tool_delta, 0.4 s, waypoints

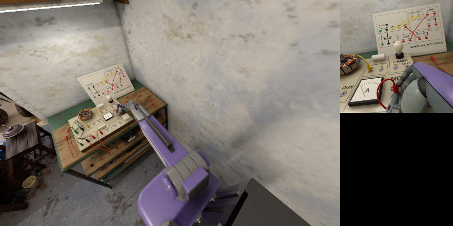R -462 754 642, -65 71 -29, -38 4 93, 4, tips 17 31 104, 18 64 105, 6 36 86, -8 32 78, -18 33 71. Base. Head -42 50. Camera 1673, 0 76 65, 100 0 0

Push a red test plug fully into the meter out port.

R510500493496506497499t501499502i500501500m500500500r500499499l500500499 B500500500
